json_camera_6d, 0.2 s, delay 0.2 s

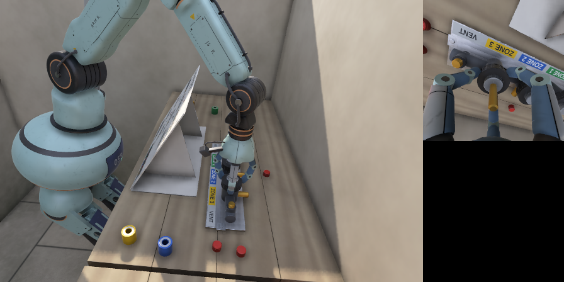R 58 110 684, -8 84 53, 17 -52 84, 53, tips 0 -35 146, 30 17 146, -29 17 146. Base. Camera 521, 8 -84 -53
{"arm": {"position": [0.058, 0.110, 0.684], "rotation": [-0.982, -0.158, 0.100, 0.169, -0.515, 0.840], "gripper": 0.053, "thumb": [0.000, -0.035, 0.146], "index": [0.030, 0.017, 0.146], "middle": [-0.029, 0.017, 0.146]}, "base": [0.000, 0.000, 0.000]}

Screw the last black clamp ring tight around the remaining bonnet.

{"arm": {"position": [0.058, 0.110, 0.684], "rotation": [-0.833, -0.350, 0.428, 0.547, -0.410, 0.730], "gripper": 0.037, "thumb": [0.000, -0.015, 0.140], "index": [0.006, 0.004, 0.135], "middle": [-0.005, 0.003, 0.136]}, "base": [0.000, 0.000, 0.000]}
